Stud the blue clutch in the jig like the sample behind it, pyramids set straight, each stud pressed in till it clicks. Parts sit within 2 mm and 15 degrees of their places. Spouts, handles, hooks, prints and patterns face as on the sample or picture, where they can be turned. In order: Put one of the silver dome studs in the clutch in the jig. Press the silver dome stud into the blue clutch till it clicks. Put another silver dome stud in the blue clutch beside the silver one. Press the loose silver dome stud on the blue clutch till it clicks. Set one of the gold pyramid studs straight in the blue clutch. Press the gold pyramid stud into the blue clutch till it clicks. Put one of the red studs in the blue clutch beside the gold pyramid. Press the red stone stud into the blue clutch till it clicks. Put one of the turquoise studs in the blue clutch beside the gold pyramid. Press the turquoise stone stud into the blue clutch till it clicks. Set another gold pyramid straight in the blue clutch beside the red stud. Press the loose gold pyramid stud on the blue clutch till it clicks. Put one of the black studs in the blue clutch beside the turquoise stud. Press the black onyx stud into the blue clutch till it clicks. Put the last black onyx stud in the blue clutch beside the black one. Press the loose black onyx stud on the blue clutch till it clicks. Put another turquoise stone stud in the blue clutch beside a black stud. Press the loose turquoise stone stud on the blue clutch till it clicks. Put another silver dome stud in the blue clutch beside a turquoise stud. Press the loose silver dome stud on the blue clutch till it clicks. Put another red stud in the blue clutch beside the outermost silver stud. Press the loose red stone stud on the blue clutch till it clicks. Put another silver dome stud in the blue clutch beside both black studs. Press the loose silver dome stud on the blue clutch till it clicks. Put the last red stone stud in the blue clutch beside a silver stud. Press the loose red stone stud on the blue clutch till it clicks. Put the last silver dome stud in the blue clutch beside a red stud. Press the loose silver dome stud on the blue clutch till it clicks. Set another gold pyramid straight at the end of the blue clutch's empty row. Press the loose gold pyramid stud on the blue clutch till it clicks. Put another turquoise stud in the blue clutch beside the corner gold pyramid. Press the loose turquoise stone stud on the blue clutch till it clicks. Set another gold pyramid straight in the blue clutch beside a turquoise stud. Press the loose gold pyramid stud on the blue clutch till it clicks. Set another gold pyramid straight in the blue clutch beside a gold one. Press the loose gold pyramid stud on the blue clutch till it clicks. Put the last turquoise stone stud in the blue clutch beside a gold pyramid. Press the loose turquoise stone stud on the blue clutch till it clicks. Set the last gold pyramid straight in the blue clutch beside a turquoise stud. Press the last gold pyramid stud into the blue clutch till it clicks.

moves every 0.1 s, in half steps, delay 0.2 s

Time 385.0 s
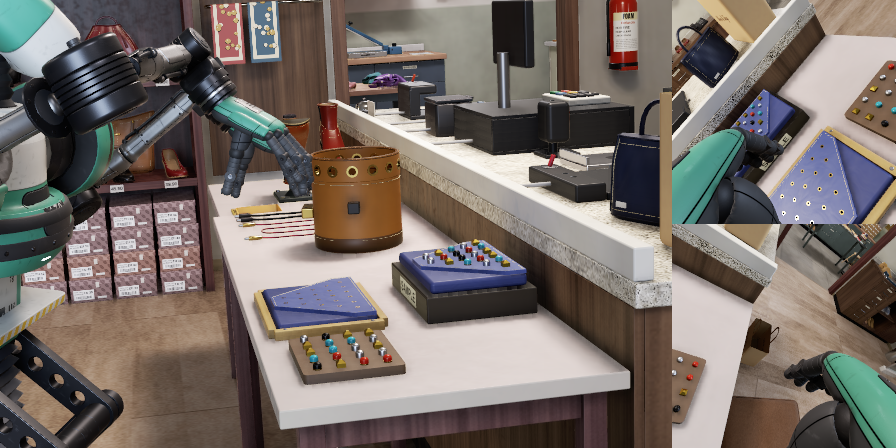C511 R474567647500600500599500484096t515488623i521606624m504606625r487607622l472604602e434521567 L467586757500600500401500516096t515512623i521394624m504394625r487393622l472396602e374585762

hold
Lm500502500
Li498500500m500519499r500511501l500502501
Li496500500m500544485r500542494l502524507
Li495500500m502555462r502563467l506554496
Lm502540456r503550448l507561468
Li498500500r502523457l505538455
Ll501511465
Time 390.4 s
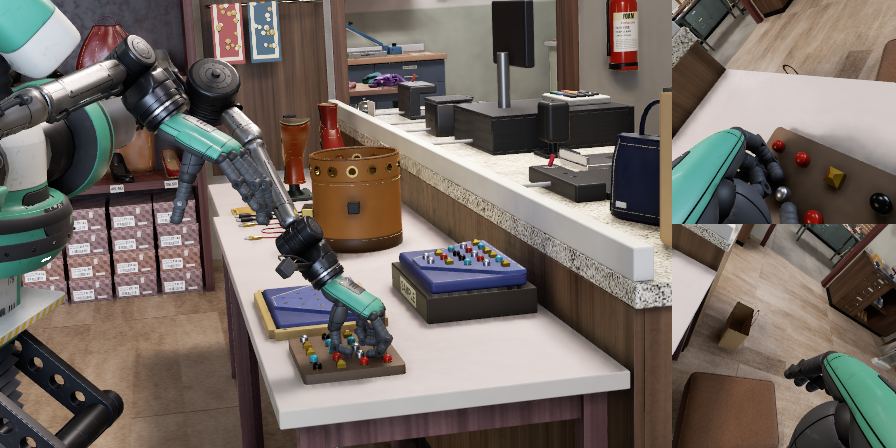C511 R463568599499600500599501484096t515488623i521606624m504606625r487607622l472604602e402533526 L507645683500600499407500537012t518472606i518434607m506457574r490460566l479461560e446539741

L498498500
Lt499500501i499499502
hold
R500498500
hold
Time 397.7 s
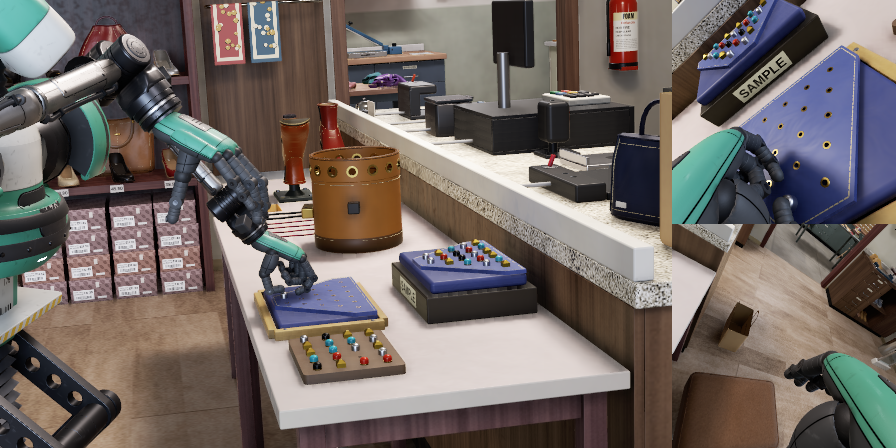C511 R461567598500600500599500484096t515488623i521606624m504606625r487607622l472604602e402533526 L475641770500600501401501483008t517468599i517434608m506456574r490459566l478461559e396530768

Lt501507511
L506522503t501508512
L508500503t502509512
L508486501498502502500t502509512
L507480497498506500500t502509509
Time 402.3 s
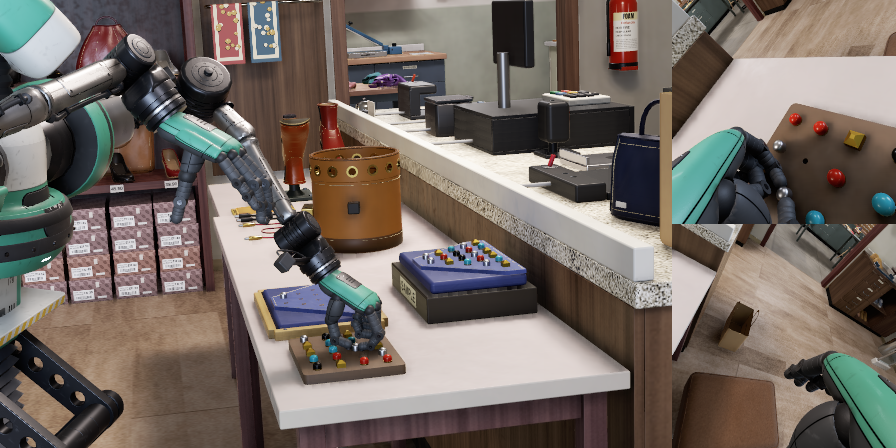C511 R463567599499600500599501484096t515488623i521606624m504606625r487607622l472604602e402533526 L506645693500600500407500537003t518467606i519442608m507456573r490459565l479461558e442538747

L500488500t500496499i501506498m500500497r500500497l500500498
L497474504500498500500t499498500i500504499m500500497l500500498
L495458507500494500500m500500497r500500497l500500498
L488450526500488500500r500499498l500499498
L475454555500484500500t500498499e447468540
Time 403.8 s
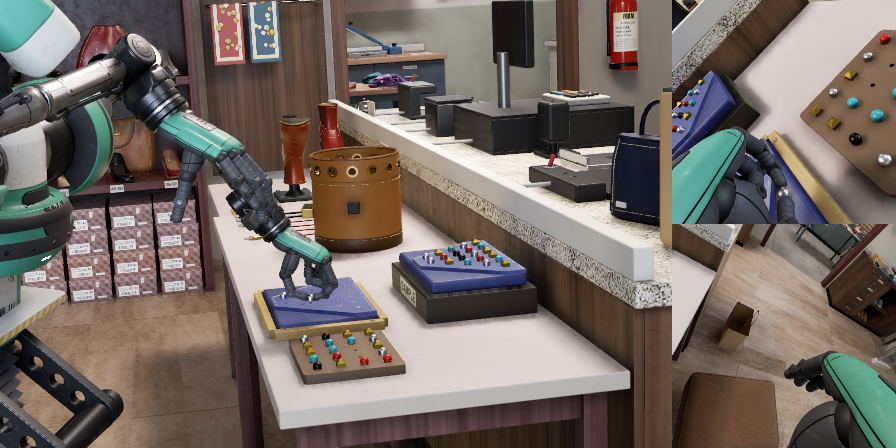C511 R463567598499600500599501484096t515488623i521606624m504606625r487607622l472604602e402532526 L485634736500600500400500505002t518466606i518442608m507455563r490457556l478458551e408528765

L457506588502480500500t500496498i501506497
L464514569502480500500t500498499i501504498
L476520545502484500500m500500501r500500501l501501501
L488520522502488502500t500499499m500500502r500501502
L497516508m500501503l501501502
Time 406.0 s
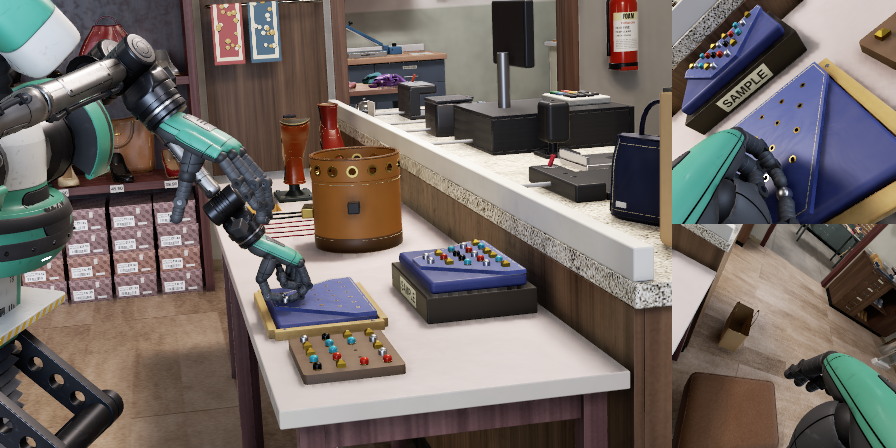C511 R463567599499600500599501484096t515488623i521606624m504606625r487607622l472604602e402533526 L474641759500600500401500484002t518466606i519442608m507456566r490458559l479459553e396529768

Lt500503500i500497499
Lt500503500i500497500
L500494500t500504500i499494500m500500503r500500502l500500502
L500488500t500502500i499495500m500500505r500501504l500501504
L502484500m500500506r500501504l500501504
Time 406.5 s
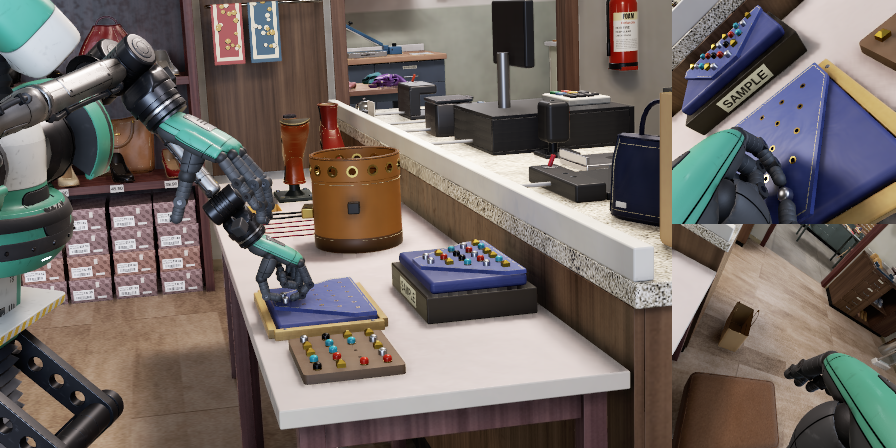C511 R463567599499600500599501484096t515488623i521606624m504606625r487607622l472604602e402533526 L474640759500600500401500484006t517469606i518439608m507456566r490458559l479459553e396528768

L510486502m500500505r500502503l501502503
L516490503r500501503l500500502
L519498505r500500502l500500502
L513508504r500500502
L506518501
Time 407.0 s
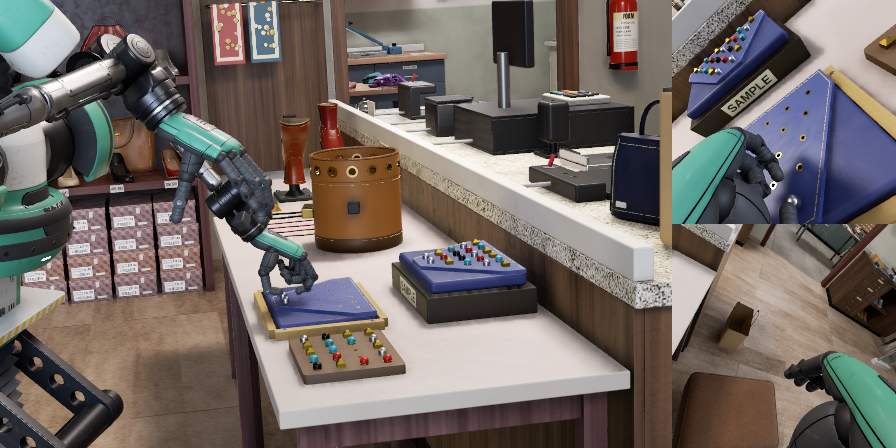C511 R462567599499600500599501484096t515488623i521606624m504606625r487607622l472604602e402533526 L476637759500600500401500484012t518472606i517434608m507456573r490460564l479461558e397526767

L500528500
L496540499
L498546500
Lt500503505
hold
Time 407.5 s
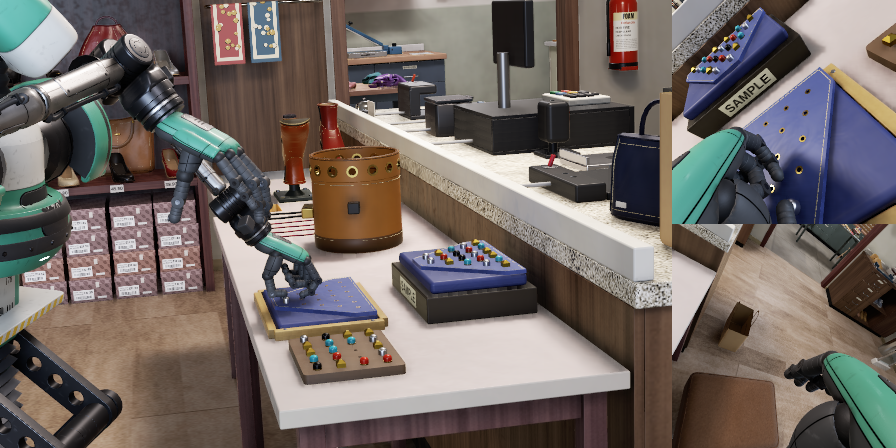C511 R462567598500600500599500484096t515488623i521606624m504606625r487607622l472604602e402533526 L477640760500600500401501484009t517470602i517434608m507456574r490460566l478461560e398529768

Lt501506509
Lt501507511
L504530503t502508512
L505512505t502508512
L507492505t502509512
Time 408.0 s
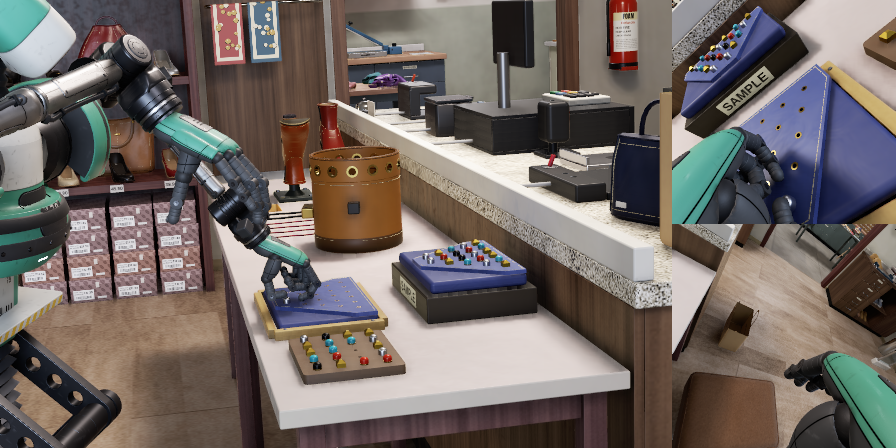C511 R461567598500600500599500484096t515488623i521606624m504606625r487607622l472604602e402533526 L477641759500600501401501485009t516469599i517434608m507456574r490460566l478461560e398530768

L506484501t502509510
L505480493t501508508
L510482475
L522484455t500503502
L537490433t499496495e528516501
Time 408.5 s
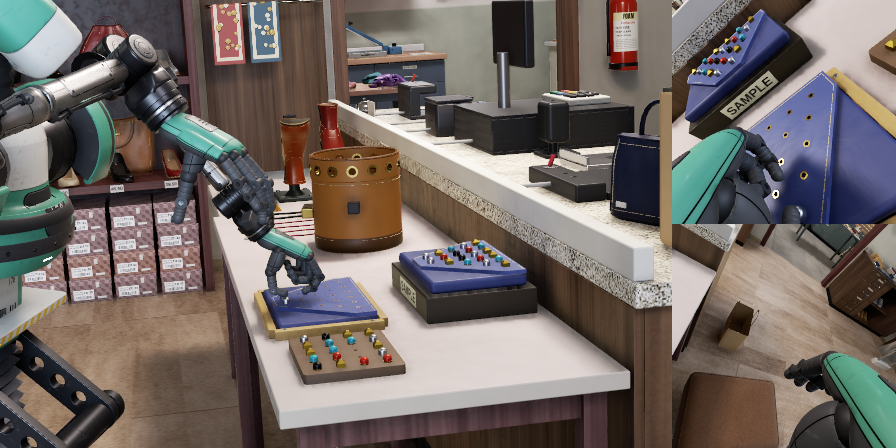C511 R463567599499600500599501484096t515488623i521606624m504606625r487607622l472604602e402533526 L478637760499600500401499484016t518476611i517434608m507456574r490460566l478461560e399526767

L548498419t499494494
L553502409t499494495
L556500408t500497497
L556498406
L554498405
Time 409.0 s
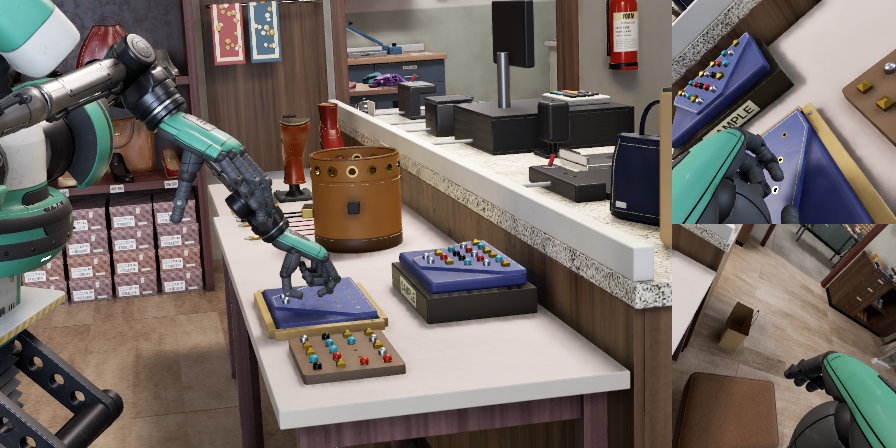C511 R463567599499600500599501484096t515488623i521606624m504606625r487607622l472604602e402533526 L487635743500600500401500484013t517473608i517434608m507456574r490460566l478461560e404533768

L554500407500500498500
L556500408
L556500404
L555498401e560602429
L552500405e564574427
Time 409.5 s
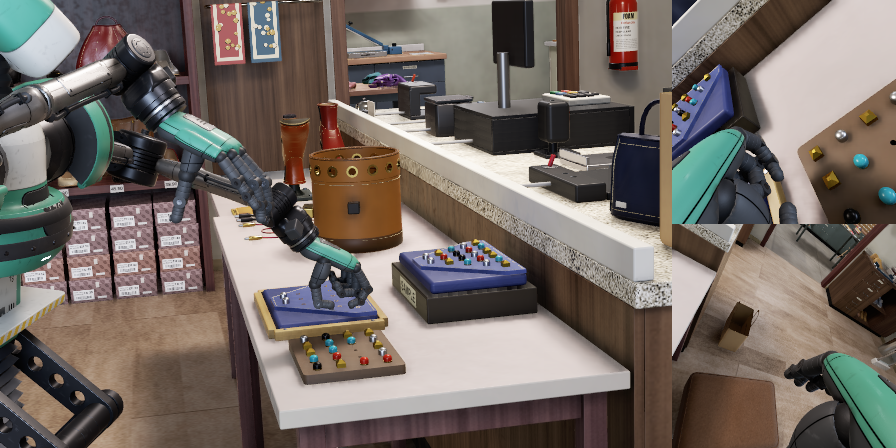C511 R462567599499600500599501484096t515488623i521606624m504606625r487607622l472604602e402533526 L501635720499600500401499483012t518472606i517434608m507456574r490460566l478461560e408573765

L548504415
L538516431500500498500
L526524452
L512526476
L505520493
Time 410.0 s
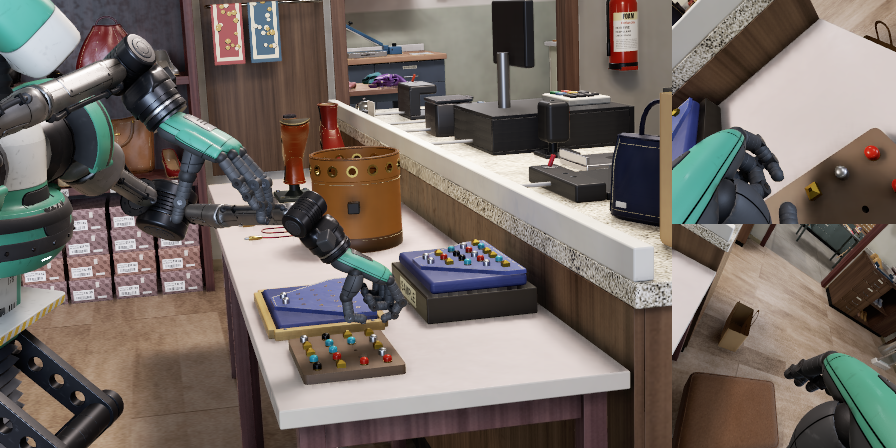C511 R463567599499600500599501484096t515488623i521606624m504606625r487607622l472604602e402533526 L513636699499600500401499484012t518472606i517434608m507456574r490460566l478461560e422592747

L500510500
hold
hold
hold
L495504503
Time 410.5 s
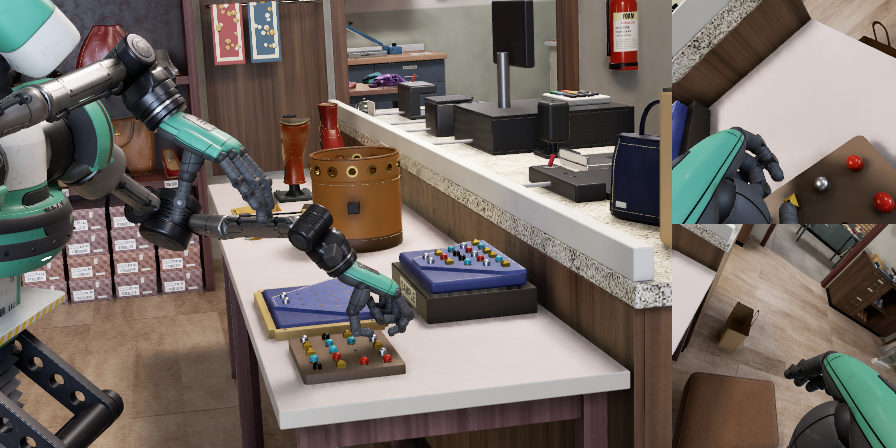C511 R463567599499600500599501484096t515488623i521606624m504606625r487607622l472604602e402533526 L515641694500600500401500484012t518472606i517434608m507456574r490460566l478461560e424595744

L491508505
L493514505
L497518504
L500518502
L500514500
hold
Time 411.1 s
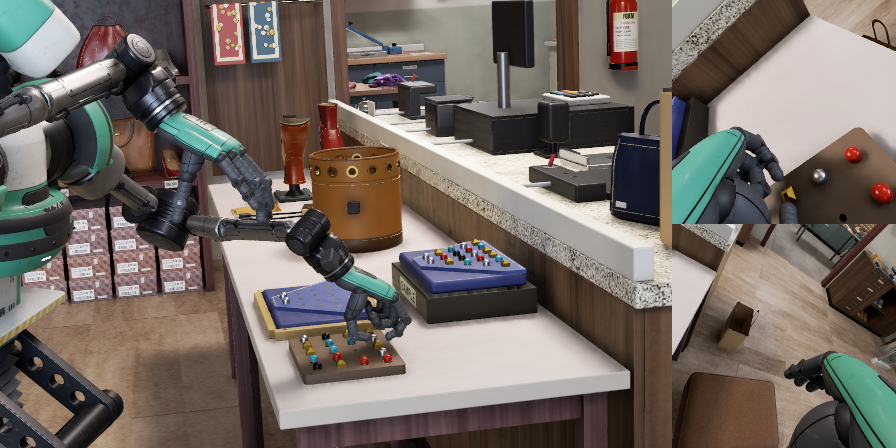C511 R462567599499600500599501484096t515488623i521606624m504606625r487607622l472604602e402533526 L514643695500600500401500484012t518472606i517434608m507456574r490460566l478461560e422595745

hold
L498500500
hold
hold
Lt500497500i501505500
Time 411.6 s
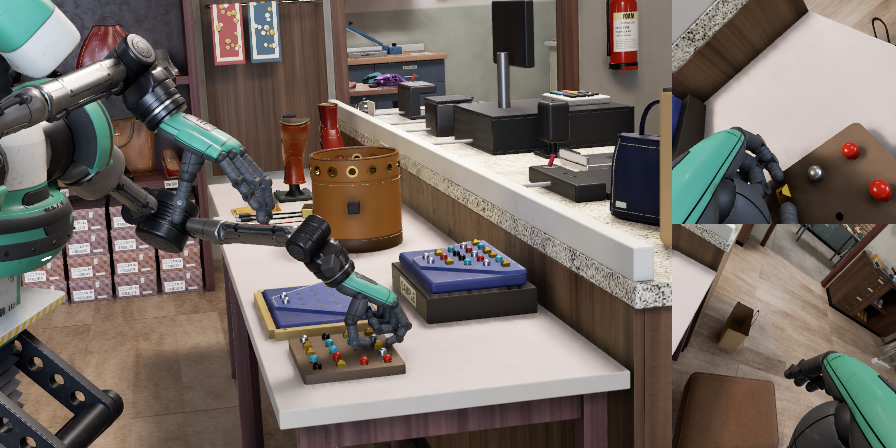C511 R463567599499600500599501484096t515488623i521606624m504606625r487607622l472604602e402533526 L514645695500600500401500483012t518472606i517434608m507456574r490460566l478461560e422596744

hold
Lt500497500i501505500
Lt500497500i500505500
Li500505500
Lt500497500i500505500
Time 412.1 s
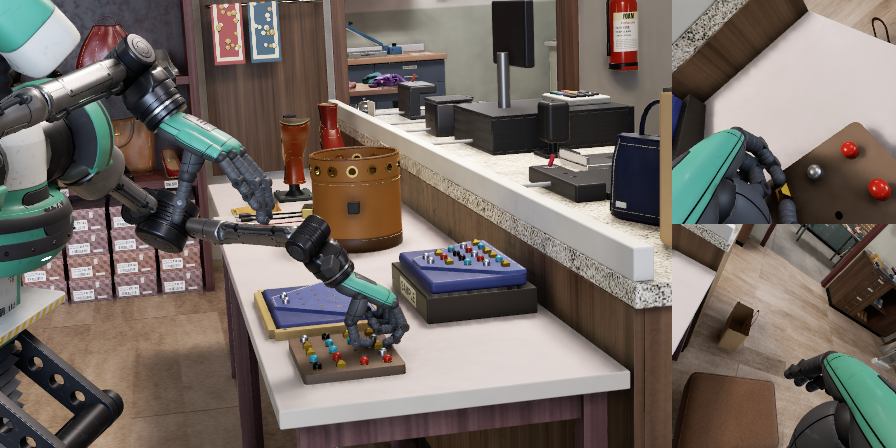C511 R463567599499600500599501484096t515488623i521606624m504606625r487607622l472604602e402533526 L514645695500600500401500483006t518469606i518439608m507456574r490460566l478461560e422596744

Lt500501500i500501499
Lt500499499i501503498m500500499r500500499l500500499
Lt500496497i501505496m500500497r500500497l501500497
Lt501495497i501506497
L500496500t500494498i501507497m500500497r500500497l501499497
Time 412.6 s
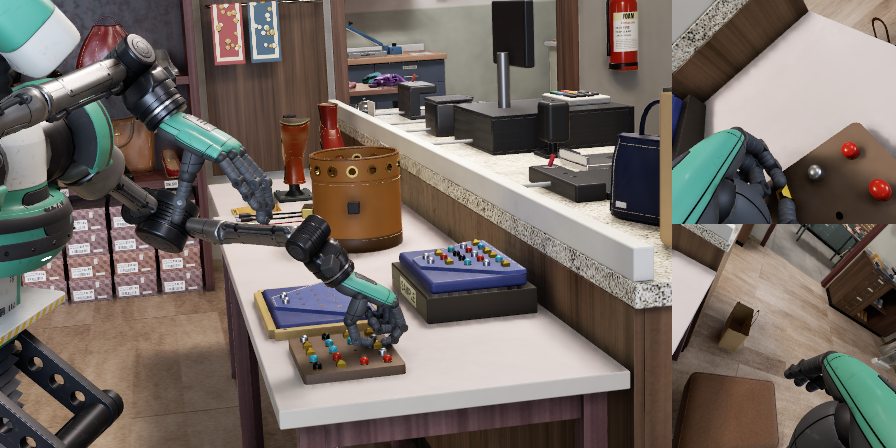C511 R463567599499600500599501484096t515488623i521606624m504606625r487607622l472604602e402533526 L514645695500600500401500483003t518468606i519442608m507456573r490460566l478461559e422596744

L500488500t500495498m500500497r500500497l501500498
L500474502m500500497r500500497l500500498
L497456508m500500497r500500497l500500498
L487450528
L475454557m500500497r500499497l500499498
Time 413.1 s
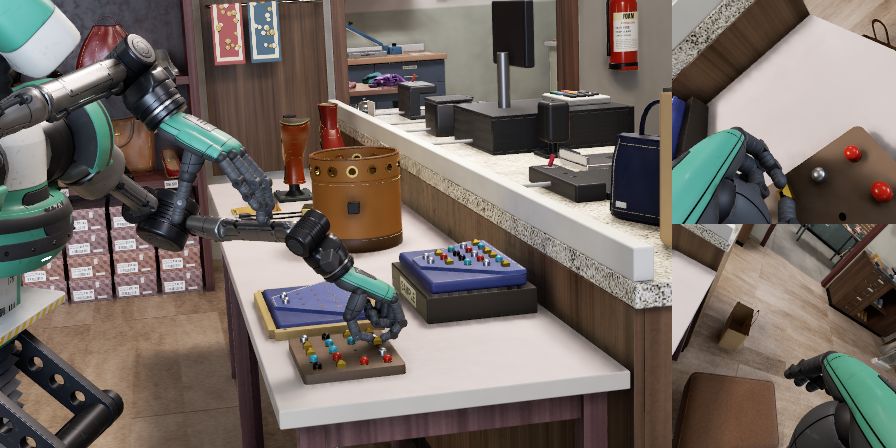C511 R463567599499600500599501484096t515488623i521606624m504606625r487607622l472604602e402533526 L514643695500600500401500484003t518467606i518442609m507456569r490460561l479460555e422595745

L462472585
L455486600m500500497l500499498e443422578
L452498608m500499498r499499498e441400577
L452500608
L452502606500500502500
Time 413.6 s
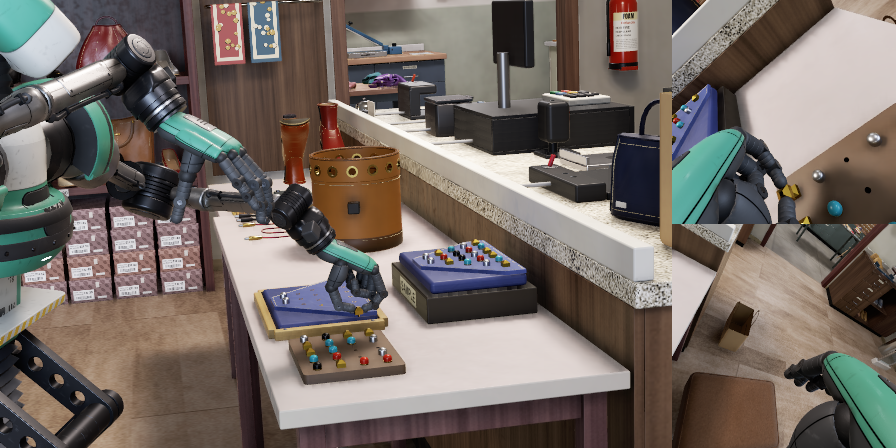C511 R463567599499600500599501484096t515488623i521606624m504606625r487607622l472604602e402533526 L506634713500600500401501483003t518467607i518442609m507456564r490459557l479459552e414584758

L455500602m500499499r500498499l500499499
L455500602e504308503
L452498606
L453496612500498502500
L452498610
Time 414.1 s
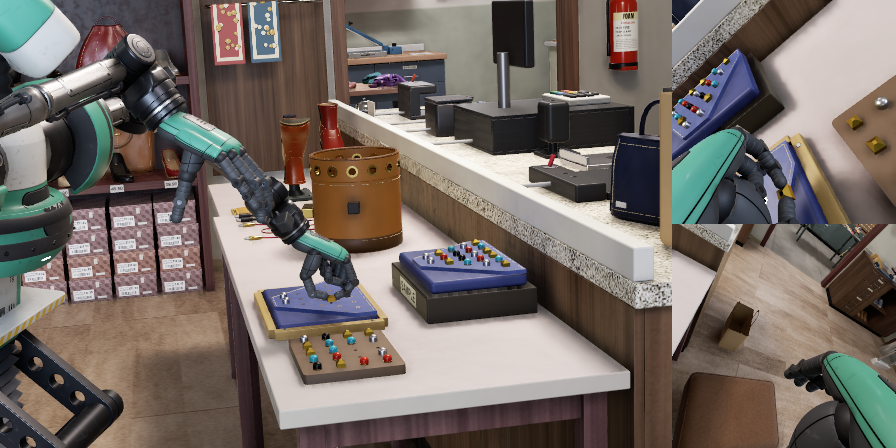C511 R463567599499600500599501484096t515488623i521606624m504606625r487607622l472604602e402533526 L495635739500600500401500484004t518467607i518442609m507455562r490457556l478458551e407543769

L452498606
L455500602500500500500
L461504589
L468512570
L478518547
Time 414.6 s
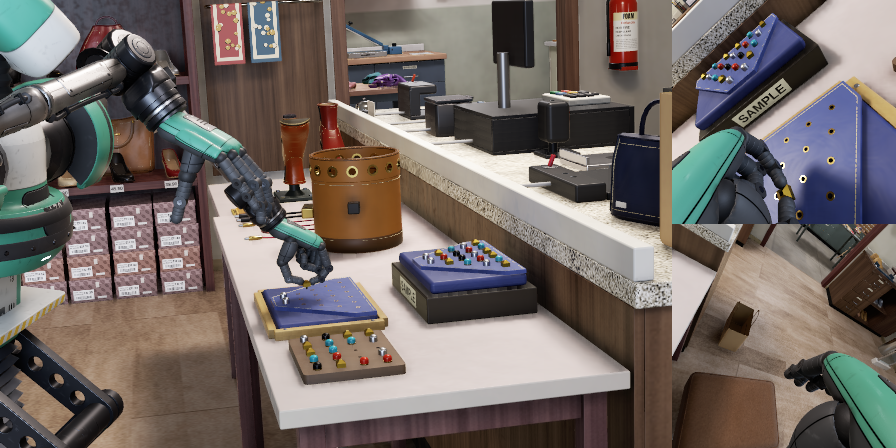C511 R462567599499600500599501484096t515488623i521606624m504606625r487607622l472604602e402533526 L483634766500600500401500484004t518467607i518442609m507454562r490457556l478458551e402524766

L488520524
L496516510
hold
hold
hold
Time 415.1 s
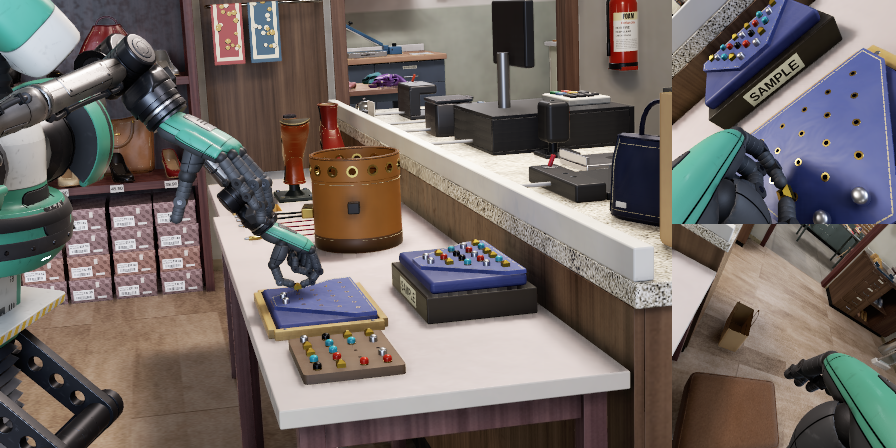C511 R463567599499600500599501484096t515488623i521606624m504606625r487607622l472604602e402533526 L479638775500600500401500484004t518467607i518442609m507454562r490457556l478458551e400526767

hold
L500502498
L500506498
L500510500
L500512500
L500510500
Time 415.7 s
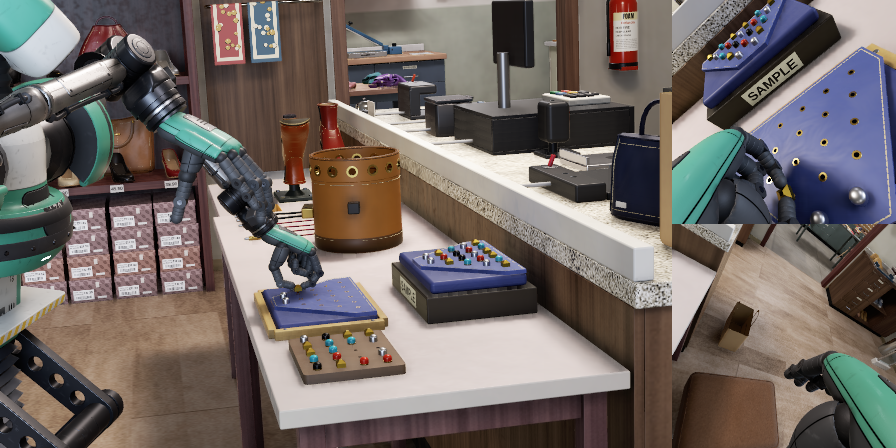C511 R463567599499600500599501484096t515488623i521606624m504606625r487607622l472604602e402533526 L479639775500600500401500484004t518467607i518442609m507454562r490457556l478458551e400527767

hold
hold
hold
L498500500t500497499i501504498
Lt500500501i500501500
L500500502t500501500i500499500
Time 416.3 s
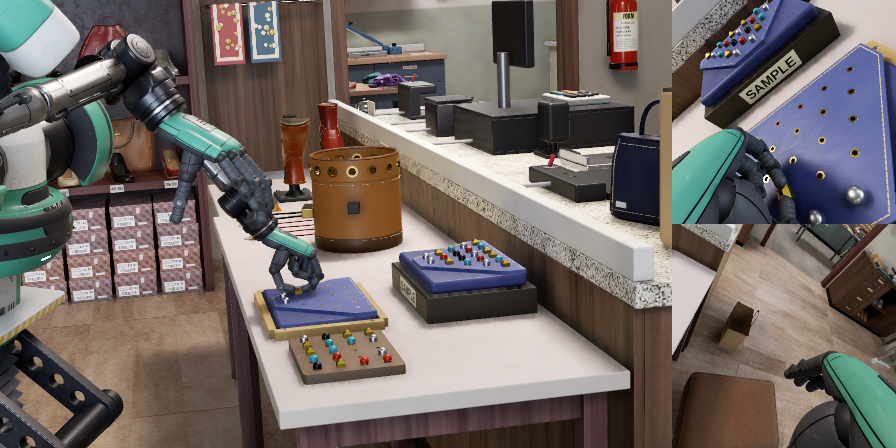C511 R462567599499600500599501484096t515488623i521606624m504606625r487607622l472604602e402533526 L479640775500600500401500484003t518467606i518442609m507454562r490457556l478458551e400529768

Lt500502500i500498500
Lt500503500i500497500
L500498500t500503500i500497500
L500492500t500505500i499493499m500501504r500502504l500501503
L500484498t500502500i499495499m500501506
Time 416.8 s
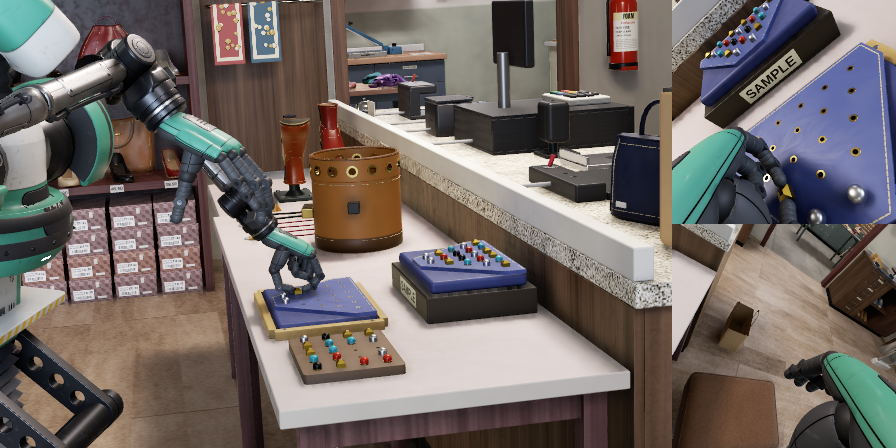C511 R463567599499600500599501484096t515488623i521606624m504606625r487607622l472604602e402533526 L479640775500600500401500484007t518469607i518440609m507454562r490457556l478458551e400529768

L506484501m500500506r500502507l501502506
L513486504m499500506l500501503
L517496505m499501505r500501504l500500503
L518504503m500501504r500500502l500500502
L510514502m500500502r500500502
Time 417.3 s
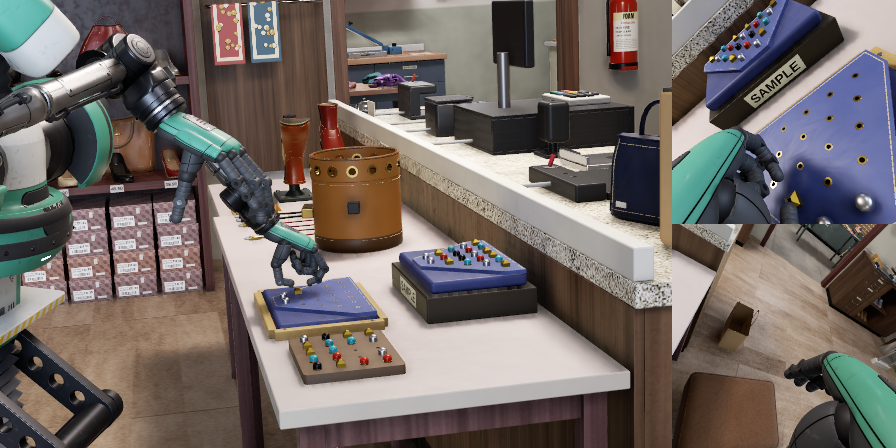C511 R462567599499600500599501484096t515488623i521606624m504606625r487607622l472604602e402533526 L481637775500600500401500484012t518472607i517434608m506456571r490460563l478460556e402526766

L504522501m500500502r500500502
L498534500l501500501
L498546500t499501502
L500546502t500501503
L502540502t500503506l500501501
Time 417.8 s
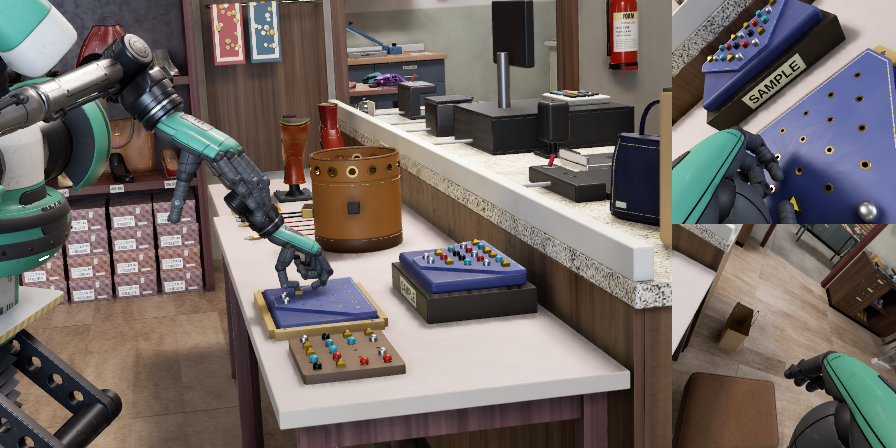C511 R462567598500600500599500484096t515488623i521606624m504606625r487607622l472604602e402532526 L482640775500600500401500484010t517470602i517434608m506457574r490460566l479460558e404528767

Lt501505508
Lt501506510
Lt501507511
L505524505t501508512
L505502507t501508513
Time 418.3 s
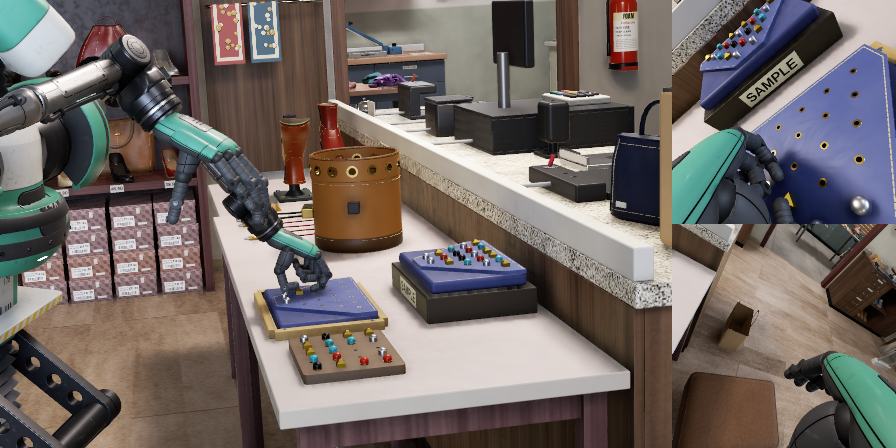C511 R461567598500600500599500484096t515488623i521606624m504606625r487607622l472604602e402533526 L482641775500600501401501484008t516469599i517434608m506457574r490460566l479461560e403530768

L505488505498502502500t502509512
L504484501500504500500
L503484482500508500500t501507506
L507484459500512500500t500505503
L515486434500514500500t500501499
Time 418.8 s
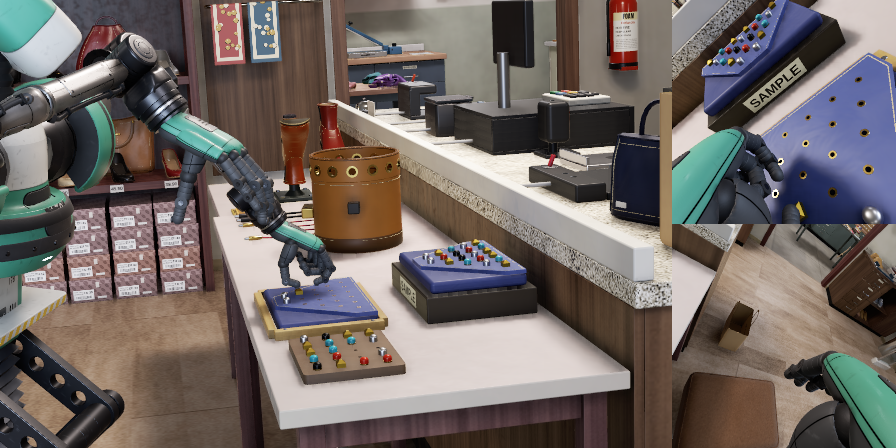C511 R463568599499600500599501484096t515488623i521606624m504606625r487607622l472604602e402533526 L484638775500600500401500485013t518473610i517434608m506457574r490460566l479461560e405526766

L522494412500514500500t499495495
L527498399500514500500t499494495
L526500391498514500500t500496496
L526500389498514500500t500498498e524522500
L527500387500516498500e528530501
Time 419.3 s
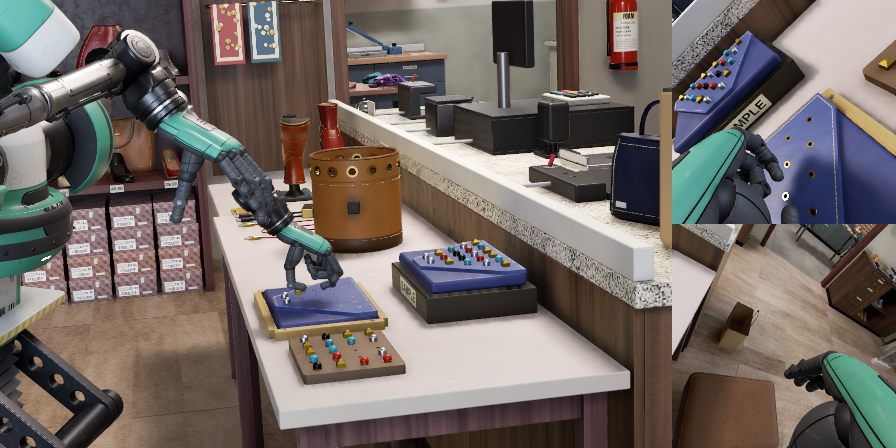C511 R463567599499600500599501484096t515488623i521606624m504606625r487607622l472604602e402533526 L488635755499600501400499497013t517473608i517434608m506457574r490460566l479461560e407525765

L529500387500516498500e530536501
L528500389500514500500e535544500
L528500391500514500500e542538493
L528498391498514500500e556520479
L528498389498514500500e573502461
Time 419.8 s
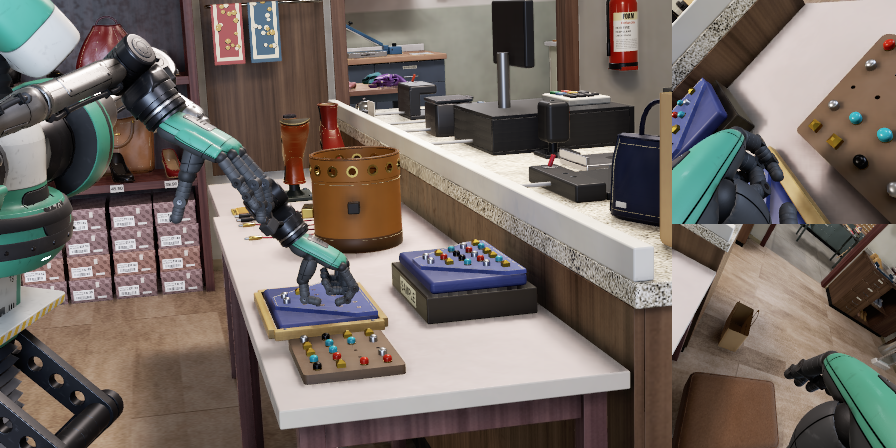C511 R462567599499600500599501484096t515488623i521606624m504606625r487607622l472604602e402533526 L495636727499600501400499510012t517472607i517434608m506457574r490460566l479461560e414532765

L530496387498514498500
L529500387498514498500
L529500387498514500500
L528500391500514500500
L527502395500514500500
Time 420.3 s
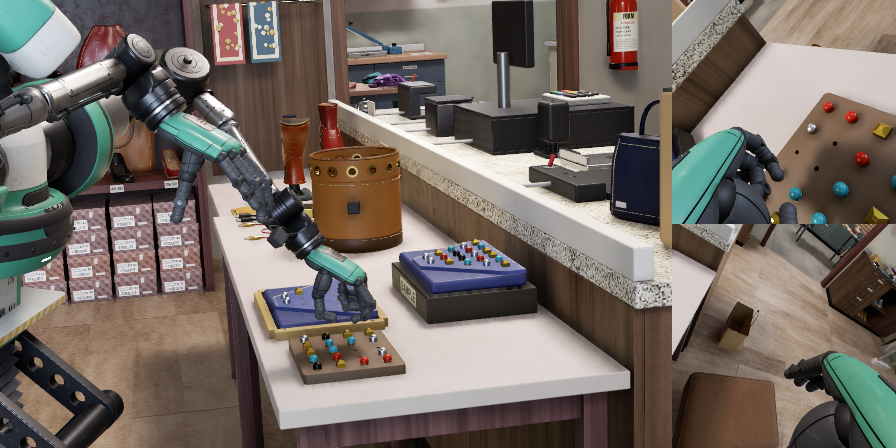C511 R463567599499600500599501484096t515488623i521606624m504606625r487607622l472604602e402533526 L502636699500600501402500522012t517472607i517434608m506457574r490460566l479461560e432534755

L523510410498514498500
L517518432498514498500
L511524459498512500500
L505522481498508500500
L501516496500504500500
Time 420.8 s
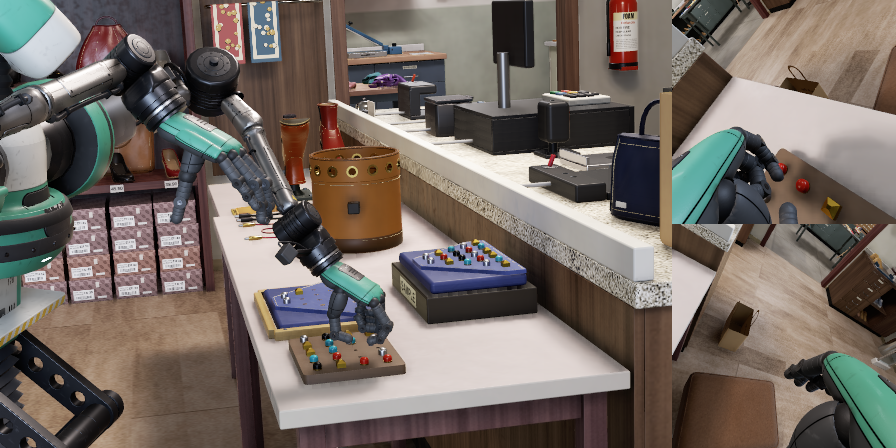C511 R463567598499600500599501484096t515488623i521606624m504606625r487607622l472604602e402533526 L507638677500600501405500533012t517472607i517434608m506457574r490460566l479461560e447534738

hold
hold
hold
L503502496
L507506493
L505512495
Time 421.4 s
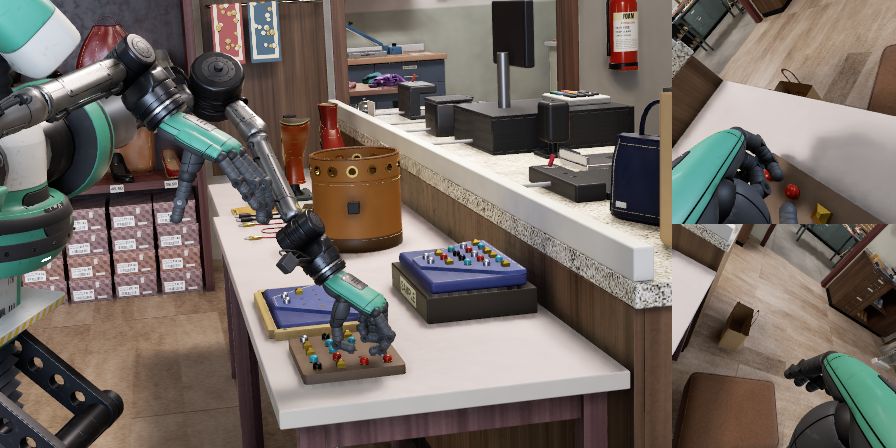C511 R463567599499600500599501484096t515488623i521606624m504606625r487607622l472604602e402533526 L508641674500600501407499536012t517472607i517434608m506457574r490460566l479461560e450536736

L502516498
L500518500
L500512500
L500508500
hold
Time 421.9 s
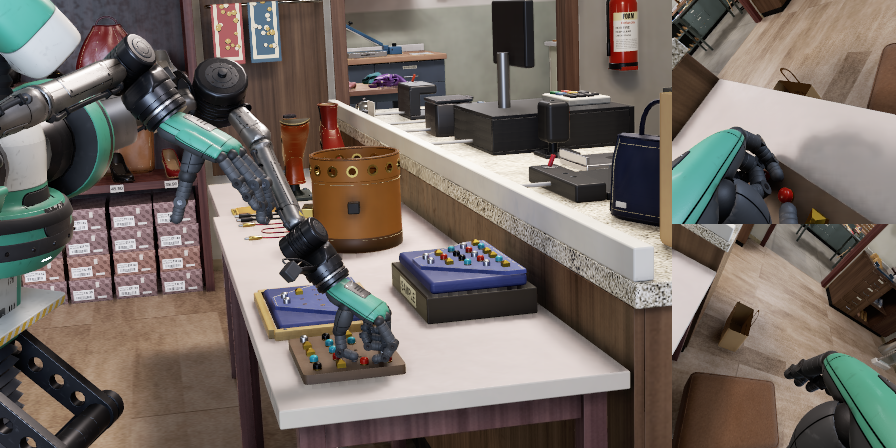C511 R463567599499600500599501484096t515488623i521606624m504606625r487607622l472604602e402533526 L509644674500600501407499536012t517472607i517434608m506457574r490460566l479461560e451538734

hold
hold
Lt500496500i500505501
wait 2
L498500502500502500500t500498500i501505500
Lt500498500i501505500
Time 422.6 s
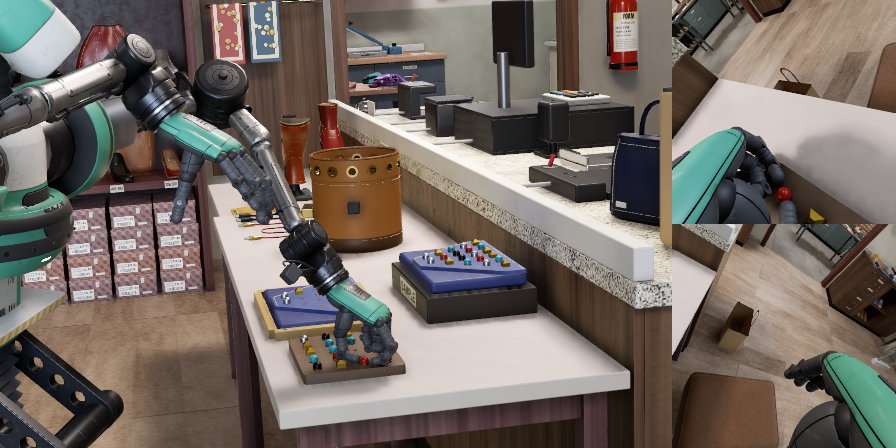C511 R463567599499600500599501484096t515488623i521606624m504606625r487607622l472604602e402533526 L509645673500600500407500536007t517469607i518438608m506457574r490460566l479461560e451539734

Lt500498500i501505500
Lt500501499i500501499
Lt500499498i500502498m500500499r500500499l500500499
Lt501496497i501504497m500500497r500500497l501500497
Lt501494497i501505497
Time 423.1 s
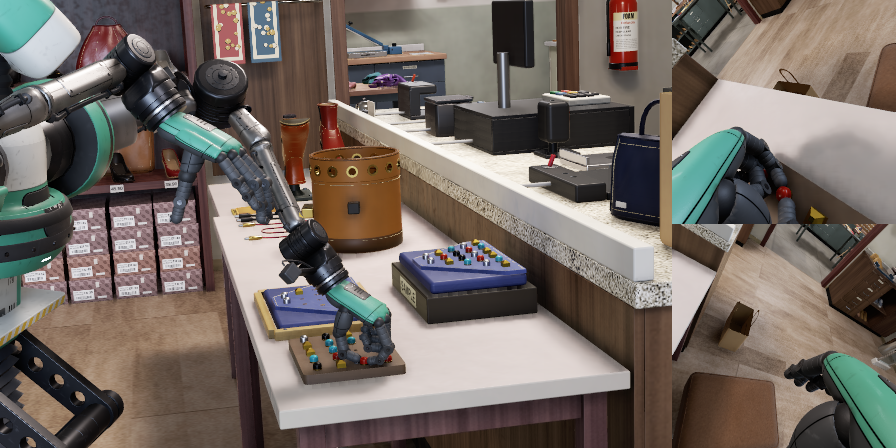C511 R463567599499600500599501484096t515488623i521606624m504606625r487607622l472604602e402533526 L509645674500600500407500537003t517468607i519442608m506456574r490460566l479461560e451539734

L500496500m500500497r500500497l501499497
L500488500t500495498i501507497m500500497r500500497l501499497
L500474502500498500500m500500497r500500497
L497458508500494500500m500500497r500500497l500500498
L492452527500490500500
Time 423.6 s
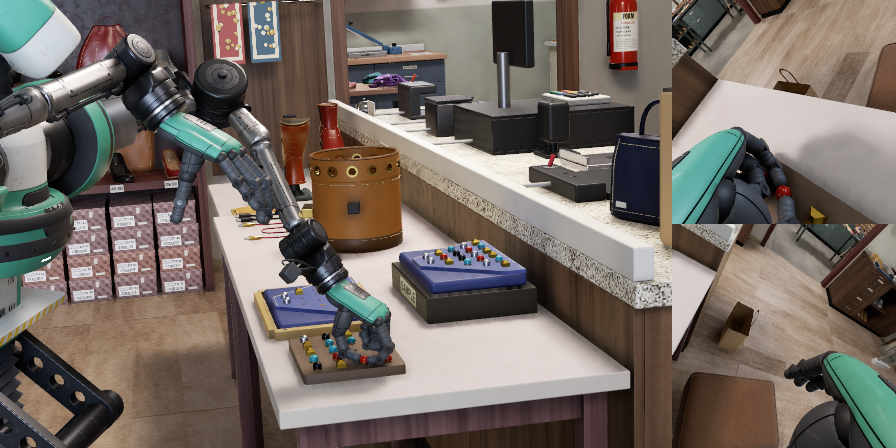C511 R463567599499600500599501484096t515488623i521606624m504606625r487607622l472604602e402533526 L509644674500600500407500537002t518466606i519442608m506456570r490460562l479460555e451539734

L483456556500486500500m500500497r500499497l500500498
L474470585500484500500
L467484600500484500500m500500497l500499498e436492573
L467494606500486500500e430502572
L467498606500486500500m500499498r499499499e424508569
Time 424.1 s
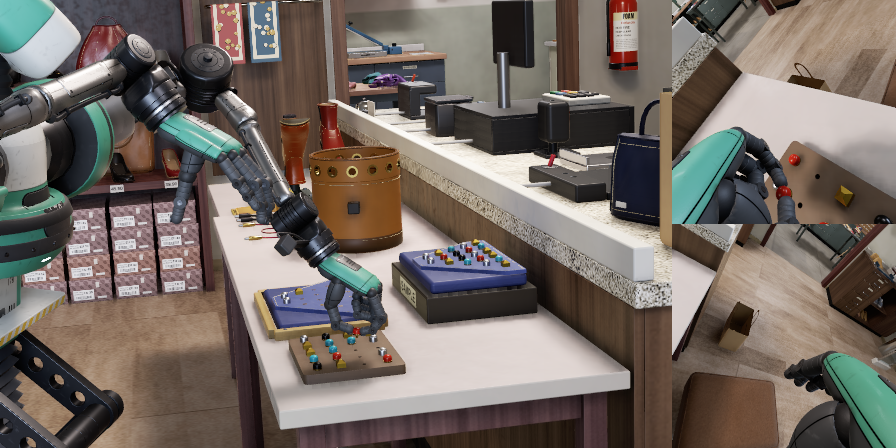C511 R463567598499600500599501484096t515488623i521606624m504606625r487607622l472604602e402533526 L506634684500600500404500528002t518466606i519442608m506456566r490459558l479460552e443532744

L467502606500484502500
L467500606500484500500
L467500604502484500500r500498499l500499500e410522552
L468500598502486500500e430498531
L470500598502486502500e452462510
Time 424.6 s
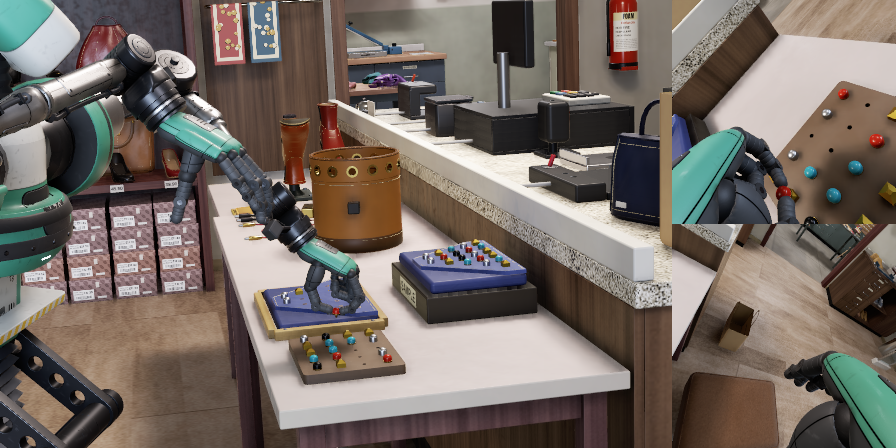C511 R463567599499600500599501484096t515488623i521606624m504606625r487607622l472604602e402532526 L498634709500600500401500516003t518466606i519442608m506455563r490459557l478459551e422535762

L469498604502486502500e464442498
L466500610502484500500e468448495
L466498612502484500500e466454497
L464500610500482502500e470466497
L467502604500482502500e472476497
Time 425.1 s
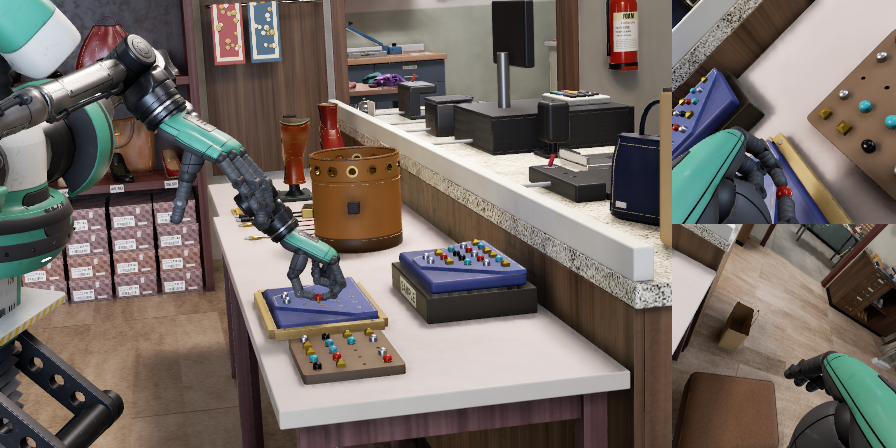C511 R463567598499600500599501484096t515488623i521606624m504606625r487607622l472604602e402533526 L490634734500600500400500504003t518466606i519442608m506455563r490457556l478458551e408529765

L471504593502484500500e476488500
L478514573502486500500e481504505
L484518550500486500500
L490522525500490500500
L496516510
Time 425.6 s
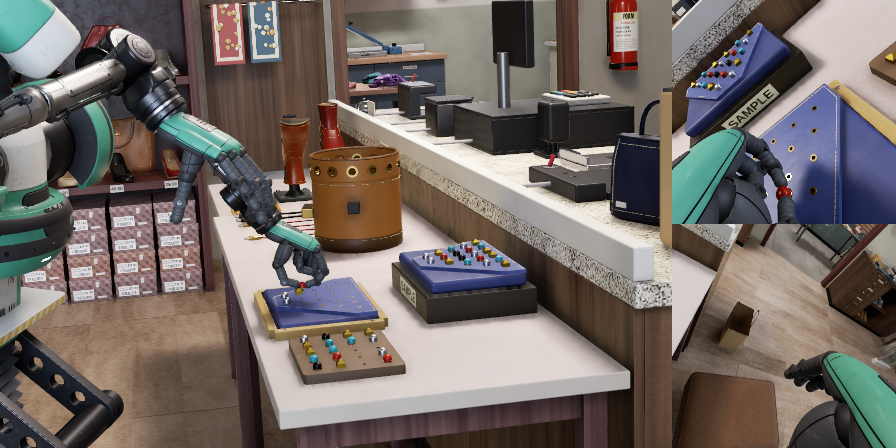C511 R463567599499600500599501484096t515488623i521606624m504606625r487607622l472604602e402533526 L482635762500600500401500489003t518466606i519442608m506455563r490457556l478458551e401524766

L500508502502498500500
hold
hold
hold
L502504500
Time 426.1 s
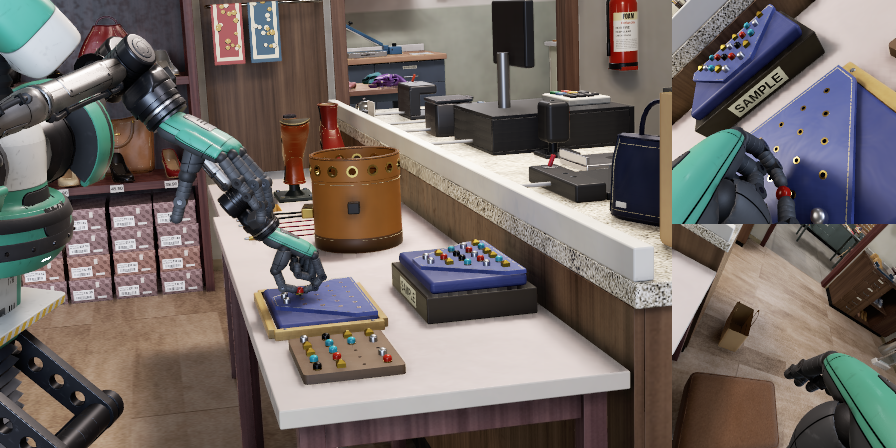C511 R463567599499600500599501484096t515488623i521606624m504606625r487607622l472604602e402533526 L481638765500600500401500484003t518466606i519442608m506455563r490457556l478458551e400528767

L504508501
L504512501
L502512498
L500510500
hold
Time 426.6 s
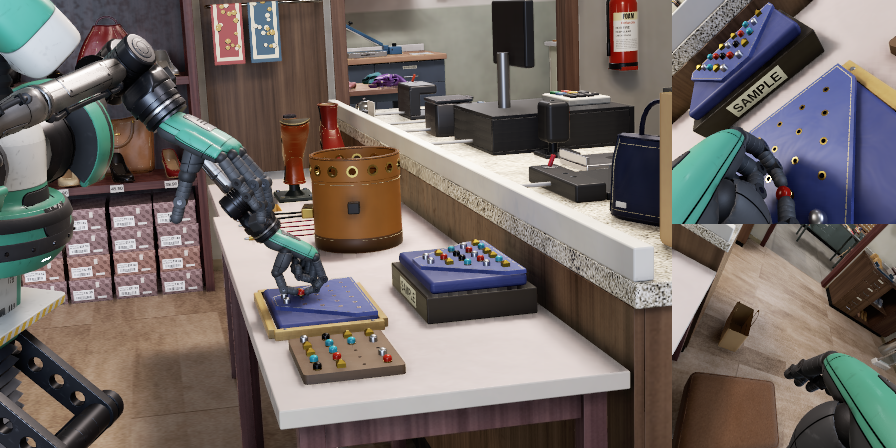C511 R462567599499600500599501484096t515488623i521606624m504606625r487607622l472604602e402533526 L481639765500600500401500484003t518466606i519442608m506455563r490457556l478458551e401529768

L500500500
hold
hold
Lt500498499i500504498
L500498500t500499500i500501500
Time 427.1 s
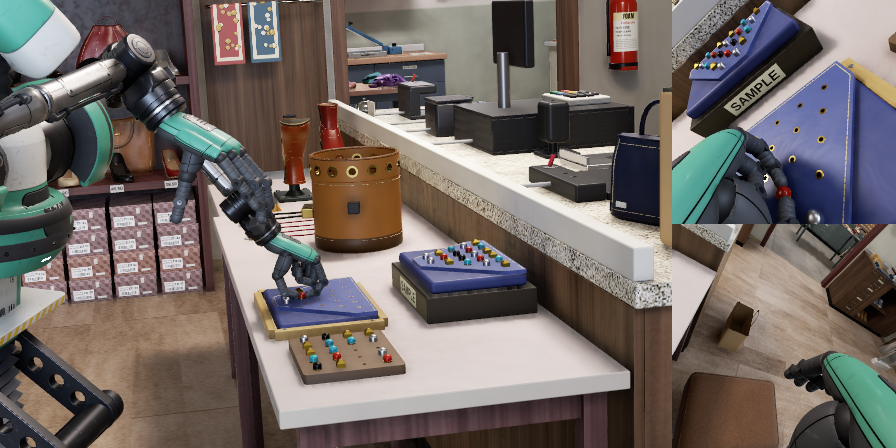C511 R462567599499600500599501484096t515488623i521606624m504606625r487607622l472604602e402533526 L481641765500600500401500484003t518466606i519442608m506455563r490457556l478458551e401530768

Lt500501500i500499500
Lt500502500i500498500
Lt500503500i500497500
L500498500t500503500i500497500
L500492500t500505500i500494499m500501504r500502503l501502502
